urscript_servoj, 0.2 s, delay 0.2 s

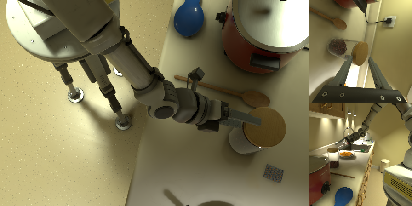R joints 8 38 19 113 111 30 -62, 583 216 202, 51 66 -55, 34 43 84, 50. Torso joints 437. Camera 601 -49 972, -22 13 -97, 53 85 0
servoj([0.1459, 0.6624, 0.3341, 1.9779, 1.9296, 0.5295, -1.0804])
rq_move(95)
set_torso([0.437])

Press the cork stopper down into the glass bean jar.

servoj([0.1676, 0.6209, 0.3368, 2.0055, 1.8929, 0.5375, -1.0428])
rq_move(255)
